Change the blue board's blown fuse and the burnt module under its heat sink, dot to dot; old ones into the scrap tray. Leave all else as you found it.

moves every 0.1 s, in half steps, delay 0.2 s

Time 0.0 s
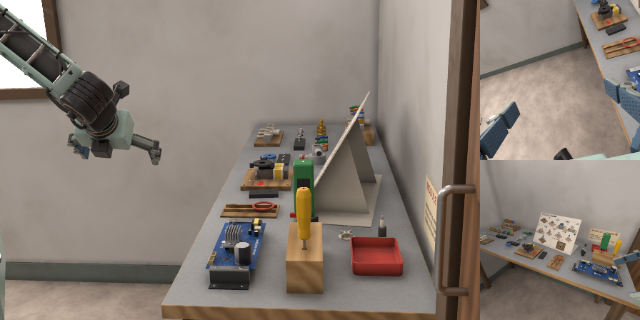C517 R436575540499559581599511493138e367481483

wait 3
Re501500488
hold
Re500500487
hold
Re500500487
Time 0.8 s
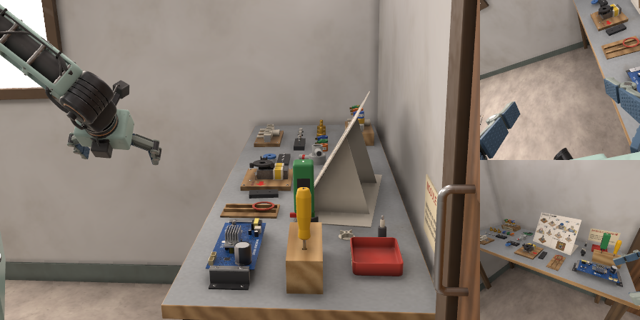C517 R435575540499559581599512493138e367481481

hold
Re500502487
hold
hold
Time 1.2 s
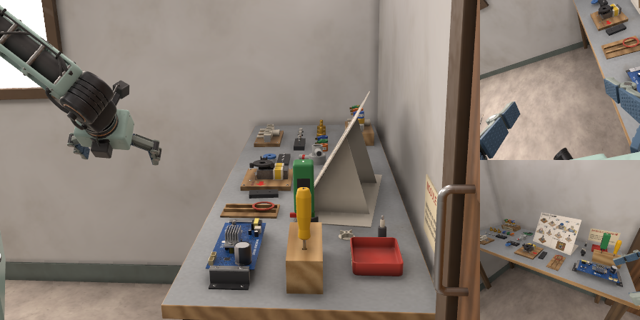C517 R435575540499559581599512493138e367481479

hold
hold
B501500497
B503501488
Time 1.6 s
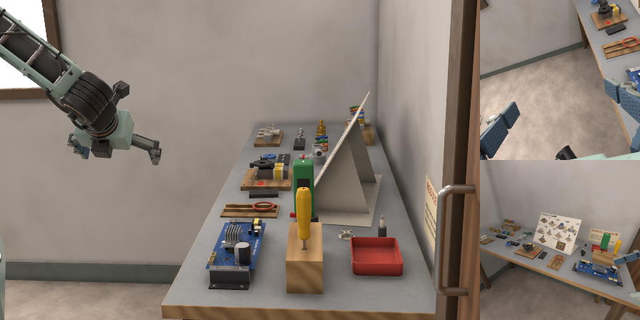C517 R436575540499559581599512493138e367481477

B507502474
B512502459
B516502447
B518503437
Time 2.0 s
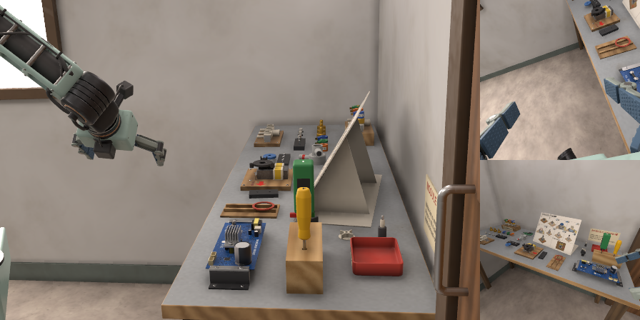C517 R440575537503559581599511488138e368481478

B519503432
B520503428
B521503427
B520503430
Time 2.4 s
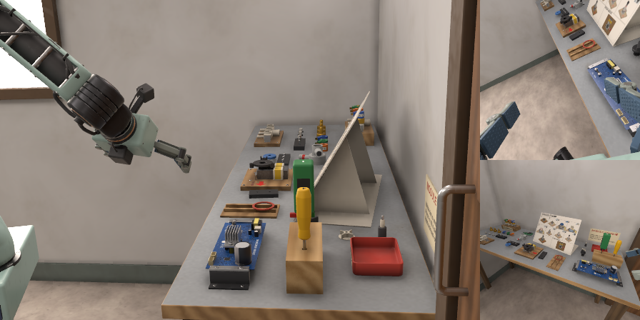C517 R454575526516559579595512472138e374481480

B519503435
B516503445
B512502457
B508501471
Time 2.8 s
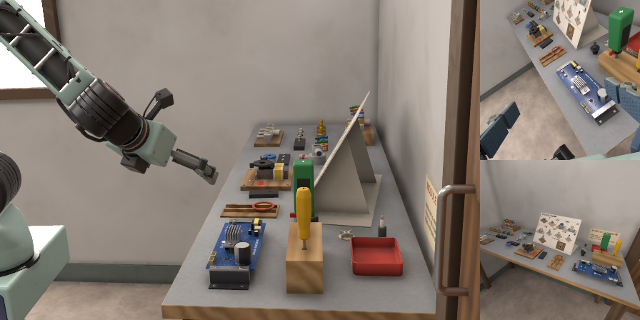C517 R471575508534559573586512451138e382481482

B504501486
hold
hold
hold
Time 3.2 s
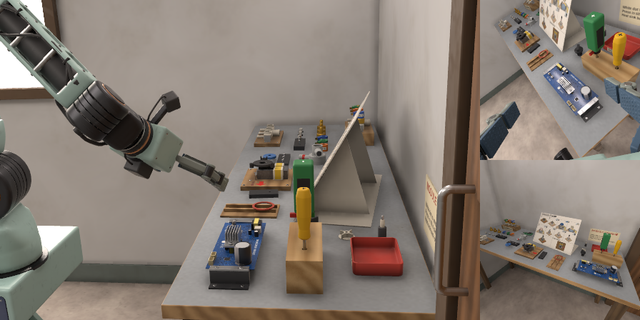C517 R476575501539559571582512444138e385481482

hold
R501502502
R504508512496496502500
R508516523494492505500
R514528540489486508500
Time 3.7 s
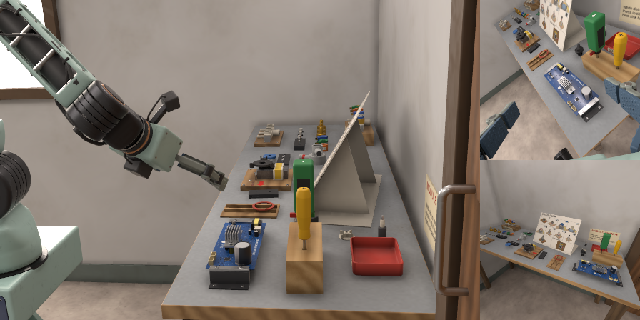C517 R476575501539559571582512444138e385481482

R517538554483480511500
R522546572478476509500
R521550584477476508500
R520548594477476503500
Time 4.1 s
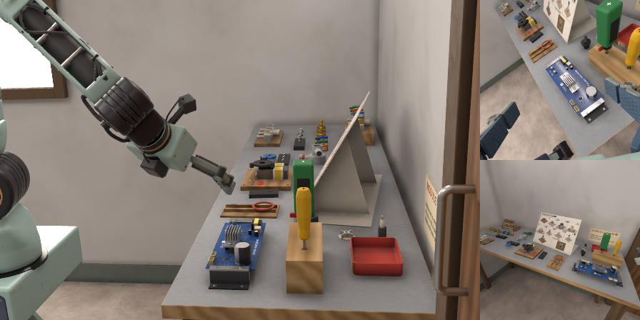C517 R479581510528567569587512452138e392481483

R517544597478476500500
R513540602478476498500
R509536599481478494500
R505530592485482492500
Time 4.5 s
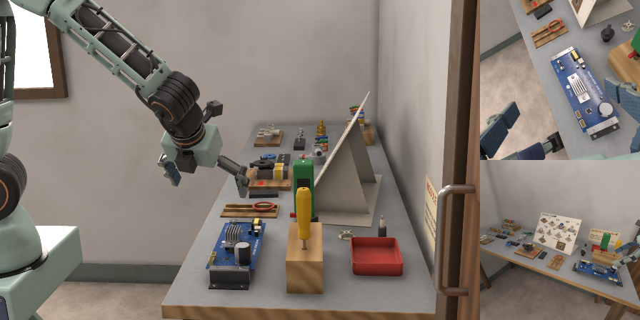C517 R483591529513579560594509468138e405482488

R502524585489484492500
R501516563493490495500
R499510541495494496500
R500506521498496496500
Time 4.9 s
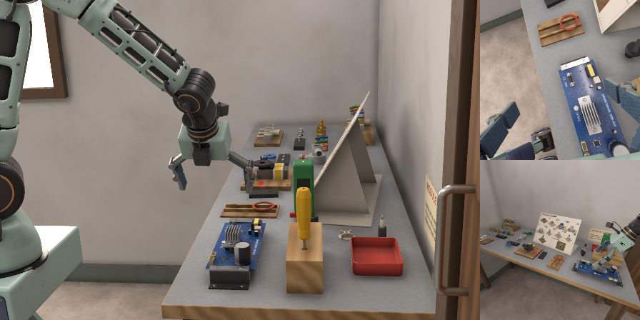C517 R484598550508586551598502481138e413484495

hold
hold
hold
R505512502500500500460
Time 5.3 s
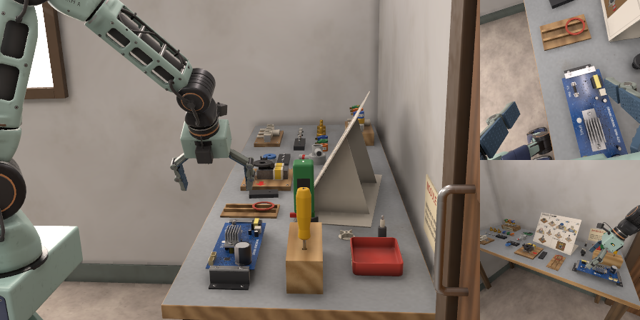C517 R484600556508587549599500485138e414485497

R511524503500500500460
R517532507501500502460
R519532506
R522532507
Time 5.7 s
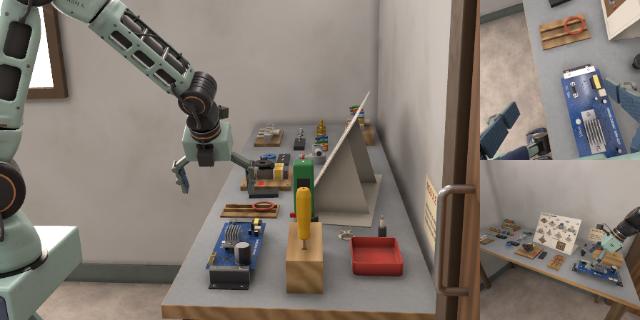C517 R485602556508587549599500485138e417486498

R523530509500500500460
R520532508500500500460
R514536504502502499460
R505536502502502499460
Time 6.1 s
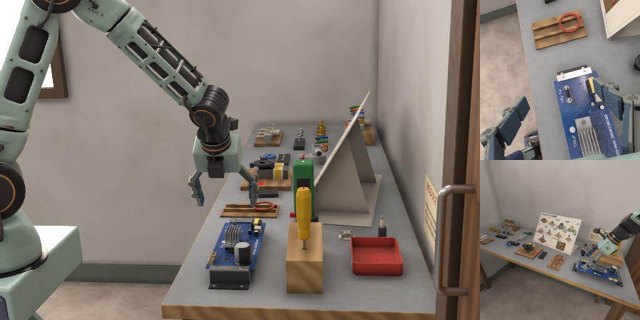C517 R490609557507587549599501485111e425490501

R502532499500500500460
R501526502499500498462
R500522500
R500512500500500500500
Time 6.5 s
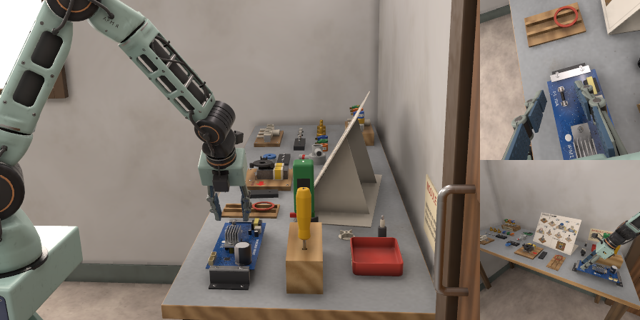C517 R492616558507586550599501484053e431493502

hold
hold
R499500498500500500478
hold
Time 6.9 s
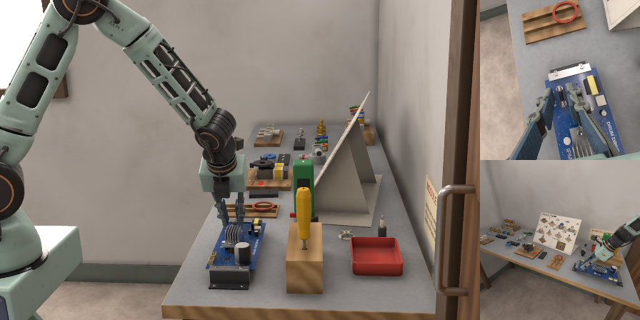C517 R492620558507586550599500485022e433494503

R500500500
hold
hold
hold
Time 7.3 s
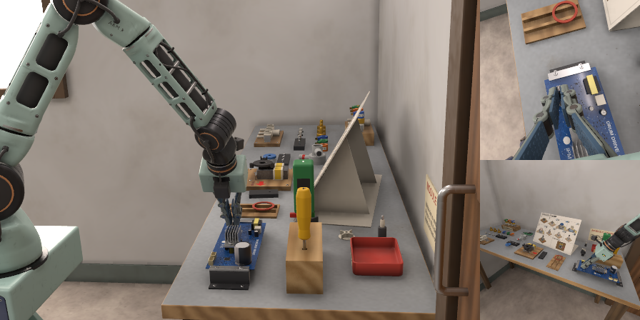C517 R492620558507586550599500485005e433494503

hold
hold
R498490501
R498482501
R498466501
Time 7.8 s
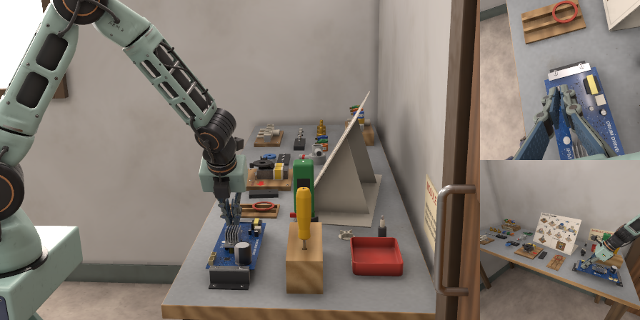C517 R492620558507587550599500485004e433494503

R504462500
R527456499500504500500
R552448500500508500500
R573442498503510501500
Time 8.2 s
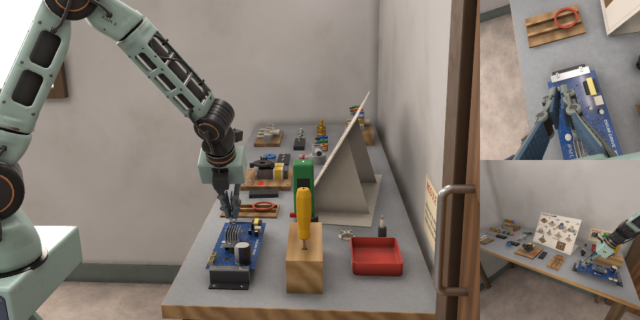C517 R492615558508586550599500485004e429492502

R587438497503512501500
R593442492503512501500
R598446489502514499500
R602456483502516499500
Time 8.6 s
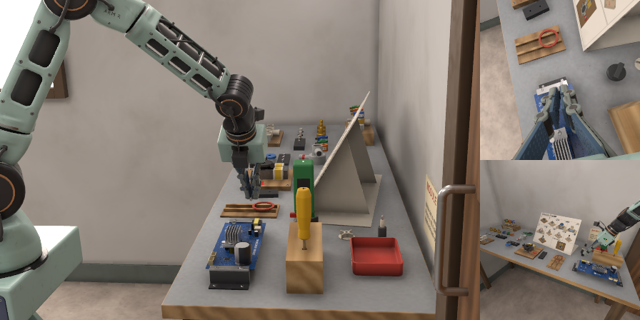C517 R507602558510586550597501478004e430492503

R603464477502518499500
R604472470502518499500e547534512
R605480463502520499500
R605492459499520498500
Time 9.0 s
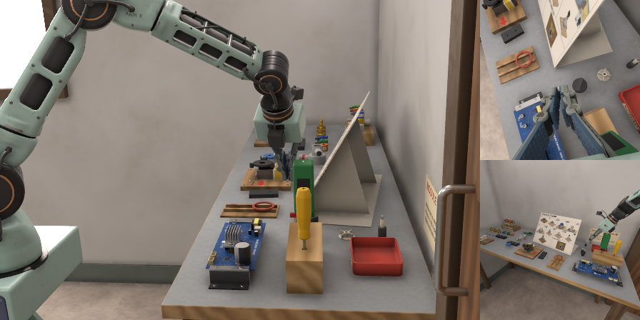C517 R528592554515586549594502467004e438498504

R601502451499522498500
R596516445499522498500
R589528442499522498500
R578544443498522496500
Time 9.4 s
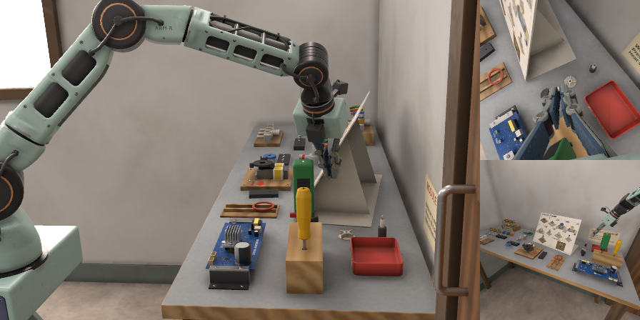C517 R551589545522586546589502454004e451508505

R566554449498520496500
R543560466499512498500
R525564478499508498500
R511556492
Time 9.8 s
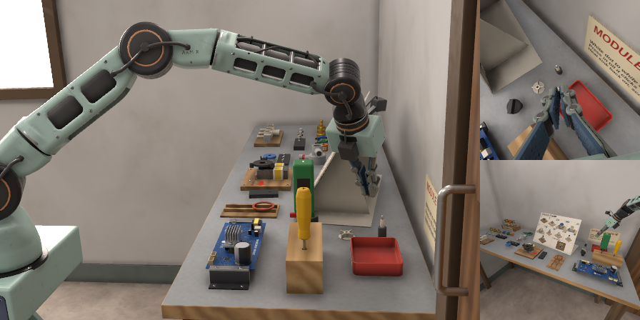C517 R566596534528586542581501442004e461520503

R503542496
R502520499
R500506500
hold
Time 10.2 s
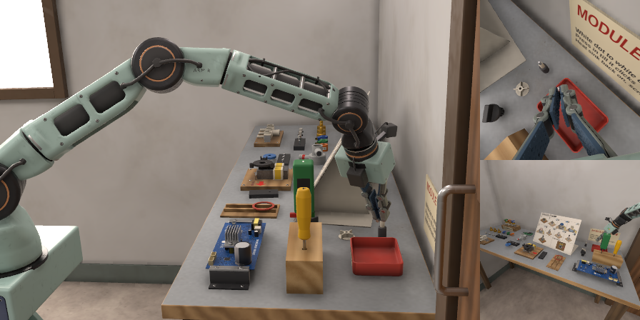C517 R571610530531586540578501438004e465525502

hold
R497512499498500501500
R496528497
R496546497
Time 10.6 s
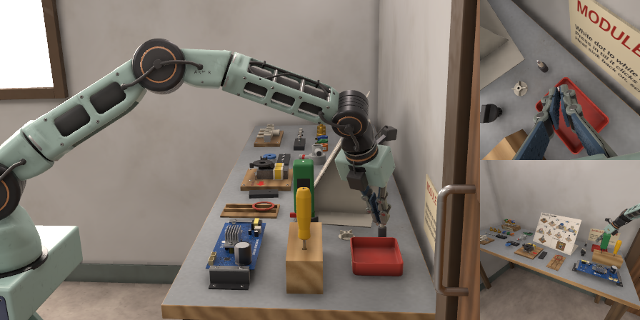C517 R571611530531586540578500438004e465526502

R498552496
R499552498
R499546498
R499536498
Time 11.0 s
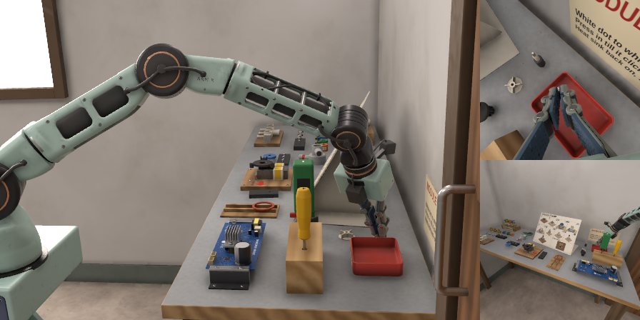C517 R571618530531587539578500438004e467528502

R498524501
R498512501
R500504500
hold
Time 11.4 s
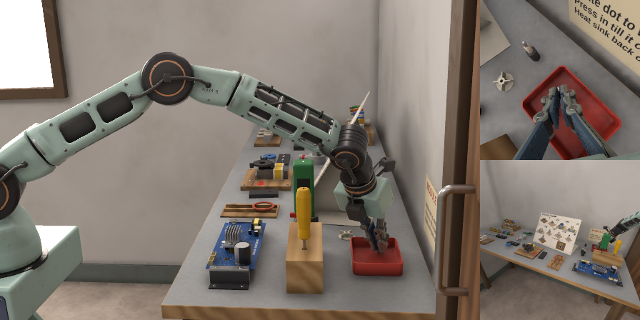C517 R571627529531587539578500438004e469531502

hold
R500500500500500500516
hold
hold
hold
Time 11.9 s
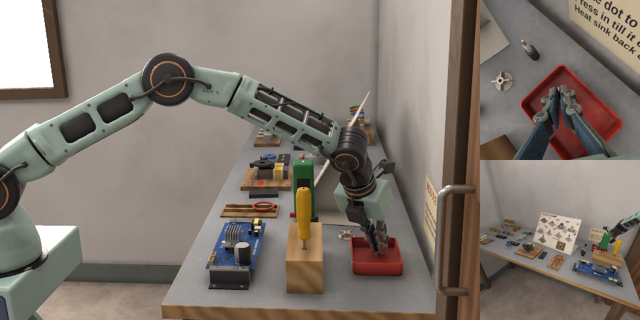C517 R571628529531587539578500438004e469532502

hold
hold
R501486502
R501470502
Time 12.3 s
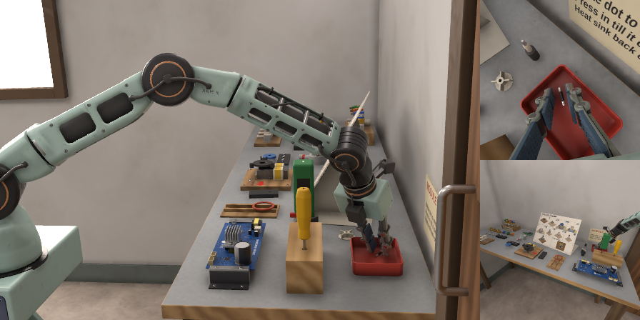C517 R571628529531587539578500438022e469532502

R500450500
R500440500
R500432500
R500434500
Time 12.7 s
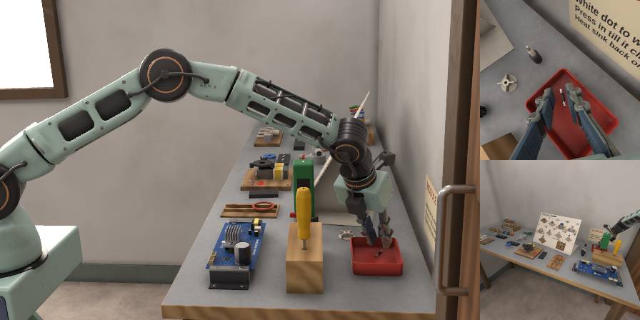C517 R571622529531587539578500438022e467529502

R502432499
R500432500
R498432501
R497434499
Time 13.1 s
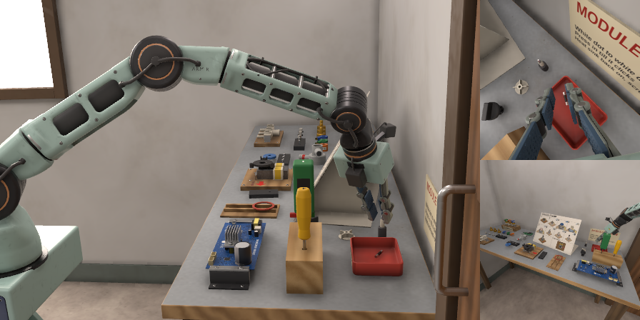C517 R571609529531587539578500438022e464524502

R492434502500498500500
R482436505500496500500
R464438510500492500500
R448440514498488501504
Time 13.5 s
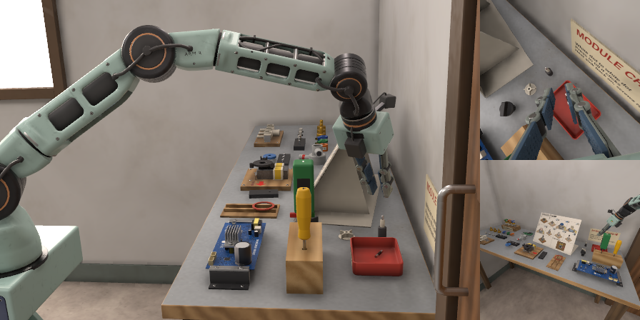C517 R570592529531587539579500438022e461519501

R432442517498486501500
R418448520499482503506
R414454529501476502500
R418460538501472502504e451462505
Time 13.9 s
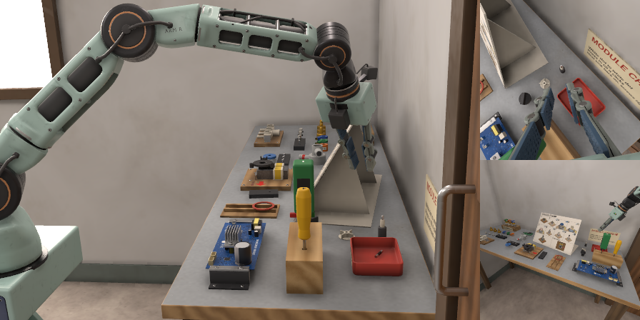C517 R559579532528587541583499444026e452509501

R432472547499468503500
R447482555499466503500
R466496556501468502500
R482506552501472502504
